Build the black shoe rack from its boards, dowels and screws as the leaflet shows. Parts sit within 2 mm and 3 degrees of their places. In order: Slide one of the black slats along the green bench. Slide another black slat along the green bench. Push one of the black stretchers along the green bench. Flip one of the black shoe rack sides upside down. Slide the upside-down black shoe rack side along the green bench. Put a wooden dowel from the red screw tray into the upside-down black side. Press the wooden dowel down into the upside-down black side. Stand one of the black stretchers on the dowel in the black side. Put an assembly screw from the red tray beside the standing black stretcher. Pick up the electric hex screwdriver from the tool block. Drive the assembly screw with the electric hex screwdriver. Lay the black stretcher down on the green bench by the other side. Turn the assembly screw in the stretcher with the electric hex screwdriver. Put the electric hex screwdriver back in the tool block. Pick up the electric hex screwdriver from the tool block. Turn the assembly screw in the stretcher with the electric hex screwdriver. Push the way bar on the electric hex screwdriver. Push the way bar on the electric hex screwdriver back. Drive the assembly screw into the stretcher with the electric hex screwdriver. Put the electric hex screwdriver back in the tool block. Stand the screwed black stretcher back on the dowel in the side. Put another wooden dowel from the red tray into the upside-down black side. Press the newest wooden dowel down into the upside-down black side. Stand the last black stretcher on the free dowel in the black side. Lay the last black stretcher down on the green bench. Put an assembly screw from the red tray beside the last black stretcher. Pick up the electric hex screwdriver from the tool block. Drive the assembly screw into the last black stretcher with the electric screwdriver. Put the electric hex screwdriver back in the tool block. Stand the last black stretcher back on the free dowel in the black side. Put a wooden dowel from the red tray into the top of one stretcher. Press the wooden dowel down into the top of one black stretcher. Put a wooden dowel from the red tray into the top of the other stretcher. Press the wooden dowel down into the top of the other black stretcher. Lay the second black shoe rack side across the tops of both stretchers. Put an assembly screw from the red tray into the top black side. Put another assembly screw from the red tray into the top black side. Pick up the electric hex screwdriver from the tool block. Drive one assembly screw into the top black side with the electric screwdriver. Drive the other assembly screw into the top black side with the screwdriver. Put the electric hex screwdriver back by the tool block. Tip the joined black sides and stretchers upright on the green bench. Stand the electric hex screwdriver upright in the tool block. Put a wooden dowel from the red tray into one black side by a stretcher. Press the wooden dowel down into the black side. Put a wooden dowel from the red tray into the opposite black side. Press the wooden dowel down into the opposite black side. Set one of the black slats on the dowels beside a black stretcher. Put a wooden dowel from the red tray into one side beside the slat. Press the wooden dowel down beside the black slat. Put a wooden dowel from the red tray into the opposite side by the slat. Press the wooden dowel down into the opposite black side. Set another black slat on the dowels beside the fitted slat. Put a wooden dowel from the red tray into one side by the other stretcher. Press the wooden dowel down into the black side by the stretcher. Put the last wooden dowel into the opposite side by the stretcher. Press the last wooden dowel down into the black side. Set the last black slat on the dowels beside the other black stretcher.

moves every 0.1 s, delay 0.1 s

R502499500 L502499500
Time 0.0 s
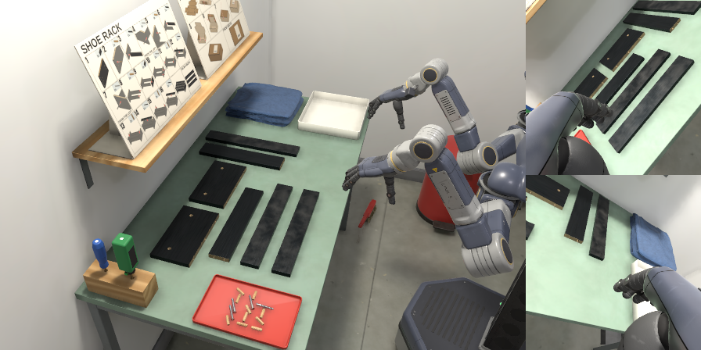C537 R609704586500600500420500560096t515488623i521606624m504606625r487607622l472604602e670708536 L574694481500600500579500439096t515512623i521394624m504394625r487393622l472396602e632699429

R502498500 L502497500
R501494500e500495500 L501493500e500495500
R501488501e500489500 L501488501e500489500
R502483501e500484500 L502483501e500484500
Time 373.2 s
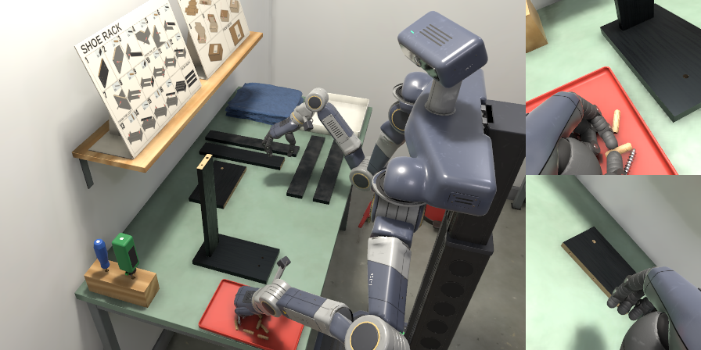C537 R519732578500600500400500506050t515514624i521579626m504580625r487580622l473582609e591736553 L499772449524592530590491458000t518464606i519446608m506456568r490460560l479461554e554690367

Lr500498500l500499500
Lm500500501
Ll500500501
hold
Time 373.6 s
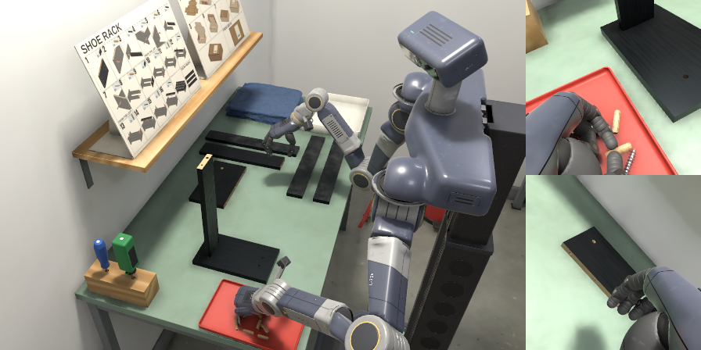C537 R519732578500600500400500506050t515514624i521579626m504580625r487580622l473582609e591736553 L499772450524592530590491458000t518464606i519446608m506456566r490459559l479460553e554690367

Li501503498m500500501r500500501
L501497500t500496498i501504497m500500499r499500500
L501494500t500495498i501505497r499500499l500499499
L501490500m500499498r500499498l500499498
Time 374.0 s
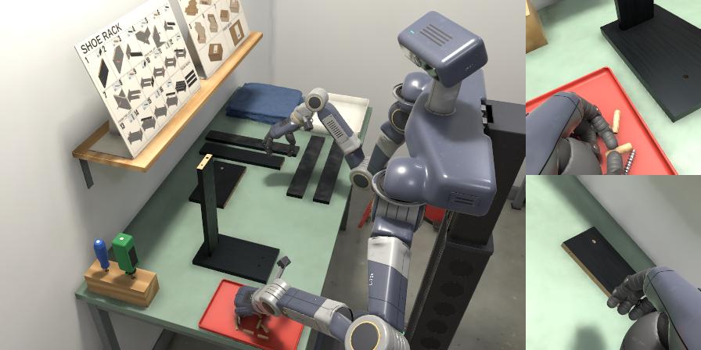C537 R519732578500600500400500506050t515514624i521579626m504580625r487580622l473582609e591736553 L499772449524592530590491458000t518464606i519446608m506456567r490458560l479460554e554689366

L501486501500500501500m500499498r500499498
L502487505497502503500r500499498
L503490510494504506500
L503493515491506510500
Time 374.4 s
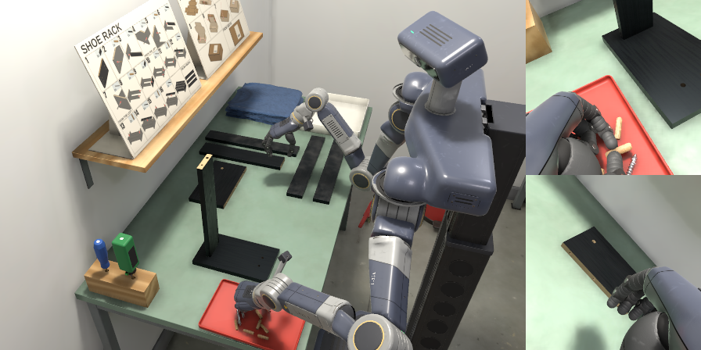C537 R519732578500600500400500506050t515514624i521579626m504580625r487580622l473582609e591736553 L499767450522593528590492457000t517464606i519446608m506455565r490458558l478459552e555688366

L503495517489507512500
L503497518488507513500
L503497518488507513500
L503497518488507513500
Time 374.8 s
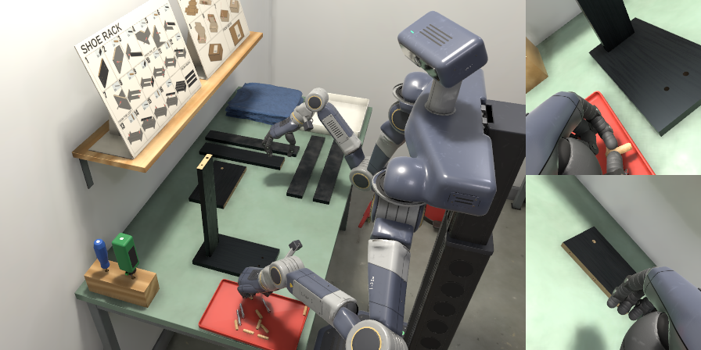C537 R519732578500600500400500506050t515514624i521579626m504580625r487580622l473582609e591736553 L499765456508599512586499449000t517464606i519446608m506455564r490457557l478459552e555697369

L503498518488507513500
L503498518488507513500
L504497517488507513500
L504498517488507513500
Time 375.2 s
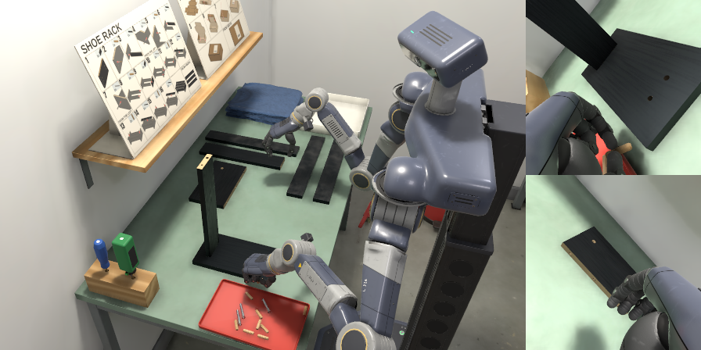C537 R519732578500600500400500506050t515514624i521579626m504580625r487580622l473582609e591736553 L499764464489599494580505440000t517464606i519446608m506455564r490457557l478459552e552708376

L504499517488507513500
L504499517487507513500
L503498517487507513500
L503499518488507513500
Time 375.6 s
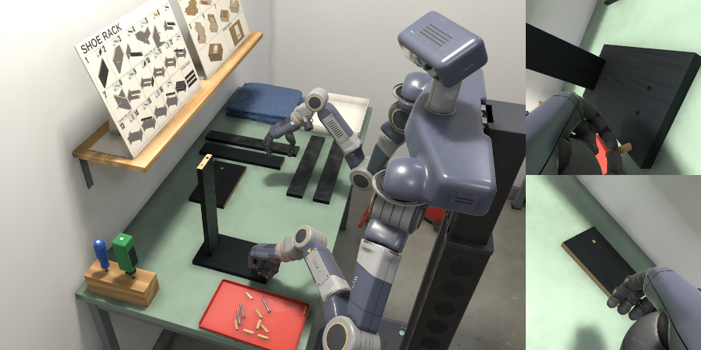C537 R519732578500600500400500506050t515514624i521579626m504580625r487580622l473582609e591736553 L500763471469592478571508430000t517464606i519446608m506455564r490457557l478459552e547715385

L504500517488507513500
L504499516488507513500
L504499516488508513500
L504500516488508513500
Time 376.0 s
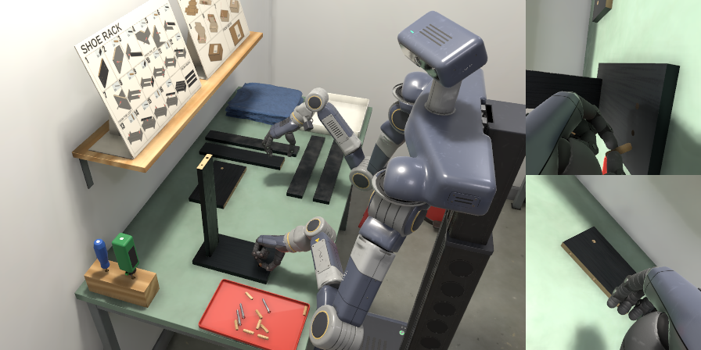C537 R519732578500600500400500506050t515514624i521579626m504580625r487580622l473582609e591736553 L500762478449579467562507422000t517464606i519446608m506455564r490457557l478459552e541720395

L503500516488507513500
L503500516489506512500
L503500515489506511500
L503500512490506510500
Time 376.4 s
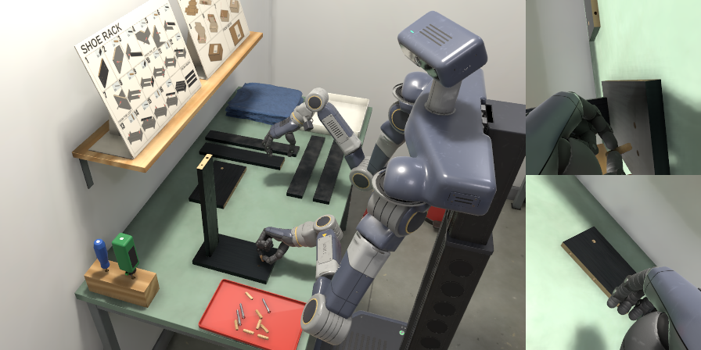C537 R519732578500600500400500506050t515514624i521579626m504580625r487580622l473582609e591736553 L501762485431561460552503415000t517464606i519446608m506455564r490457557l478459552e538724405

L502500510492505509500
L501500507495504507500
L502500505496503504500
L502500502498502502500
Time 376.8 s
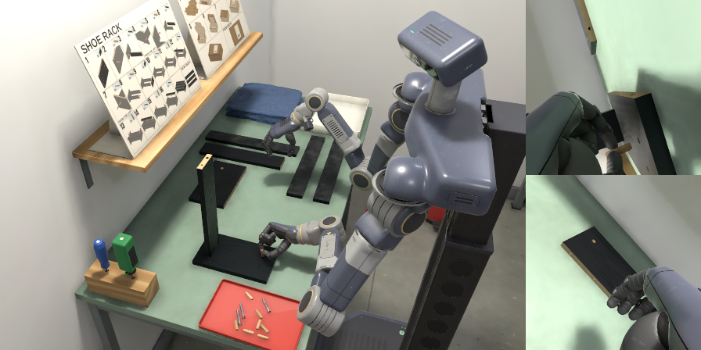C537 R519732578500600500400500506050t515514624i521579626m504580625r487580622l473582609e591736553 L501761490421546459545499411000t517464606i519446608m506455564r490457557l478459552e536726412

L501499501
hold
L501500499500500500500
L501500499
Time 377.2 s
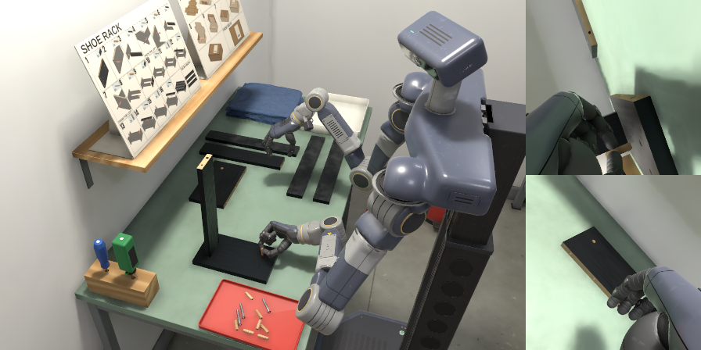C537 R519732578500600500400500506050t515514624i521579626m504580625r487580622l473582609e591736553 L501761490419544460544498410000t517464606i519446608m506455564r490457557l478459552e536726412

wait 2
L500502499
L500504499
L500504499
L500503499
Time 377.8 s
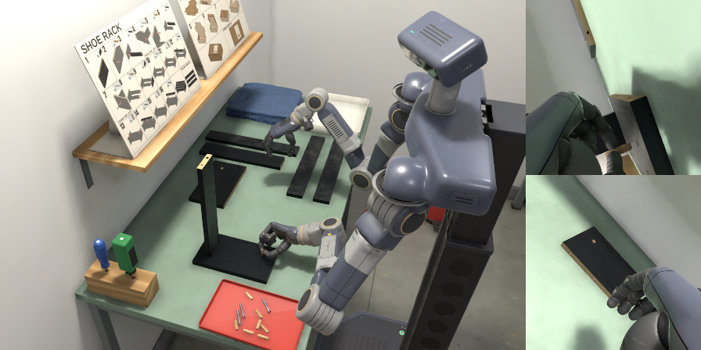C537 R519732578500600500400500506050t515514624i521579626m504580625r487580622l473582609e591736553 L501762490419543460544498410000t517464606i519446608m506455564r490457557l478459552e536726412

hold
hold
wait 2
L501500500
L501502500
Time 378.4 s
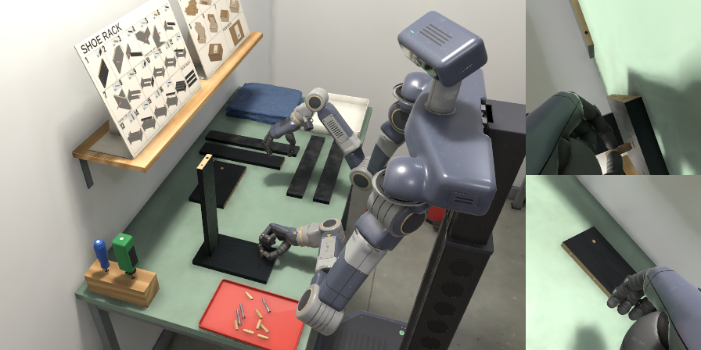C537 R519732578500600500400500506050t515514624i521579626m504580625r487580622l473582609e591736553 L501763490419544460544498410000t517464606i519446608m506455564r490457557l478459552e536726412

L501503500
L501504500
L501504499
L501503499
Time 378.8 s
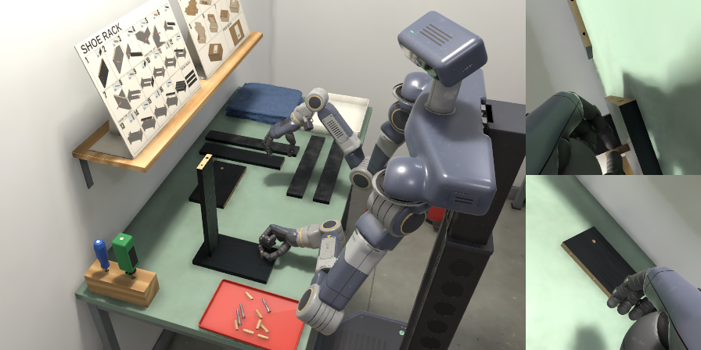C537 R519732578500600500400500506050t515514624i521579626m504580625r487580622l473582609e591736553 L501764490419543460544498410000t517464606i519447608m506455564r490457557l478459552e536726412

Li501506496m500500499l500500499
Lt501494498r500500499
Lt501493497i502508495
Lt501492497m500500499
L501500499t501492496i502509494
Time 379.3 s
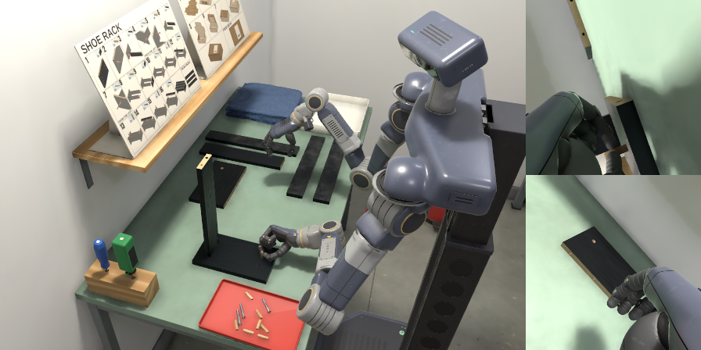C537 R519732578500600500400500506050t515514624i521579626m504580625r487580622l473582609e591736553 L501765490419543460544498410000t517464606i519447608m506455563r490457556l478459551e536726413

Lr500499499l500499500
L500500499
hold
L501499499
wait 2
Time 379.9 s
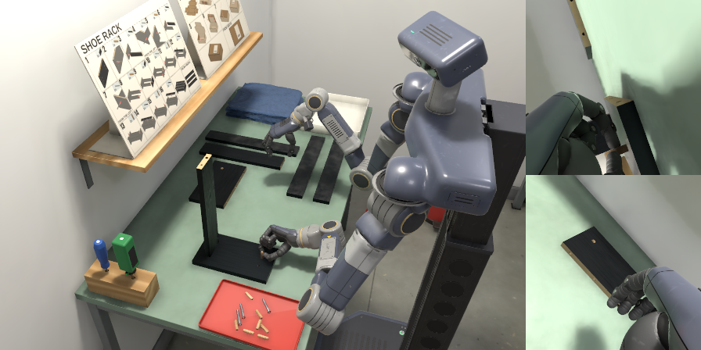C537 R519732578500600500400500506050t515514624i521579626m504580625r487580622l473582609e591736553 L501765490419544460544498410000t517464607i521447608m506455563r490457556l478458551e536726413

hold
Lt501494497i499507495
Lt500498499i499502499
Lt500501500i500499500
Lt500503500i502498500
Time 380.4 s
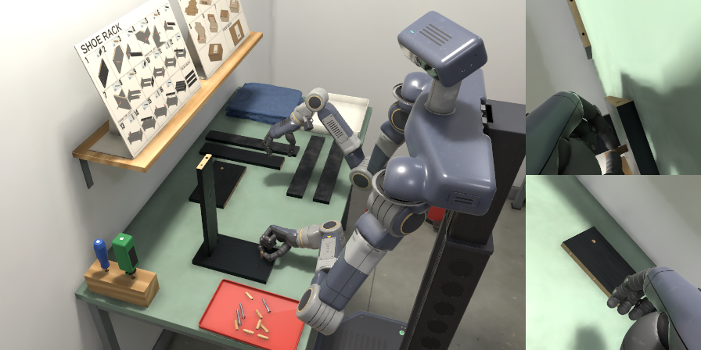C537 R519732578500600500400500506050t515514624i521579626m504580625r487580622l473582609e591736553 L501765490419544460544498410000t517464607i519447608m506455563r490457556l478458551e536726412

Lt500504500i501496500
L500500500t500505500i501494500m500500501r500500501
Lt500503500i499492500m500501505r500501502l500500503
Li498494500m500502507r500502506l501502505
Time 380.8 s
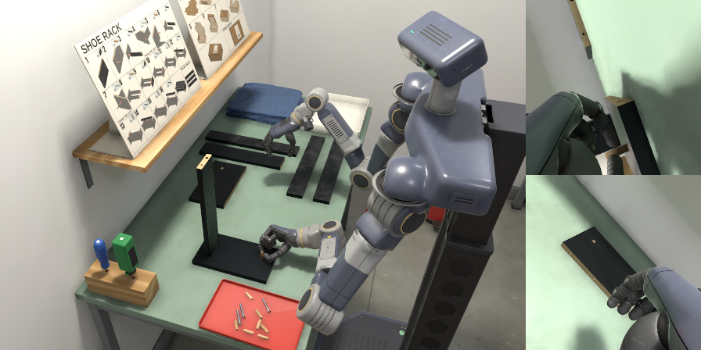C537 R519732578500600500400500506050t515514624i521579626m504580625r487580622l473582609e591736553 L501765490419544460544498410004t517468606i521443608m506455563r490457556l478458551e536726413

Lt501500500i498497500m500502508r500501504l501503506
Li498500500m500500506r500502506l501501503
Lm500499504r500501505l500500502
Lr500502503l500500502
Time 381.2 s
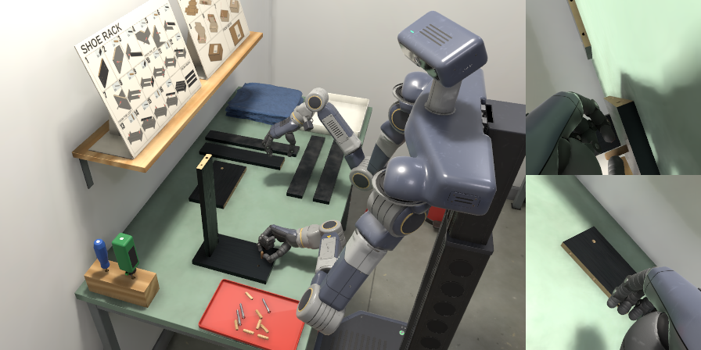C537 R519732578500600500400500506050t515514624i521579626m504580625r487580622l473582609e591736553 L501765490419544460544498410007t517469606i519437608m506457572r490459562l478460557e536726413

Lr500500502l501501503
Lm500500501l501501502
L501499499
L501496499
L501492499
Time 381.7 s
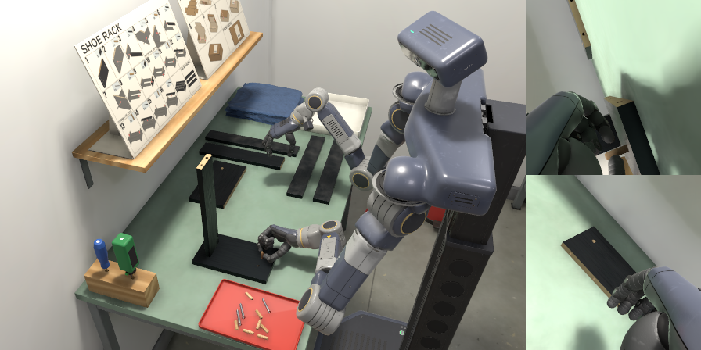C537 R519732578500600500400500506050t515514624i521579626m504580625r487580622l473582609e591736553 L501765490419544460544498410007t518469606i518437608m506457574r490460566l479461560e536726413

L500489499
L501487498
L502490495501500499500
L503494492501500497500
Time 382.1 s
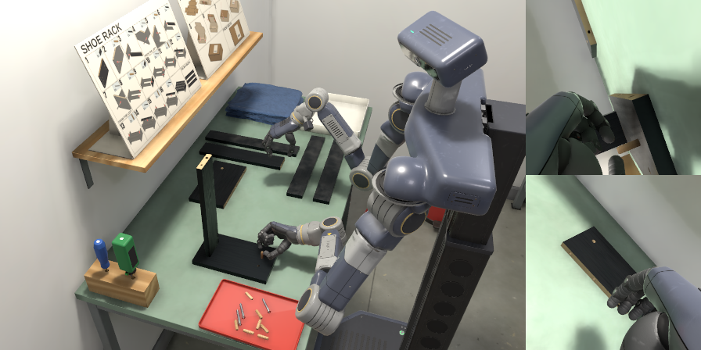C537 R519732578500600500400500506050t515514624i521579626m504580625r487580622l473582609e591736553 L501760490419544460544498410007t518469606i518437608m506457574r490460566l479461560e535725412

L503497489502500496500
L503499488502500496500
L503500490502499496500
L503500494
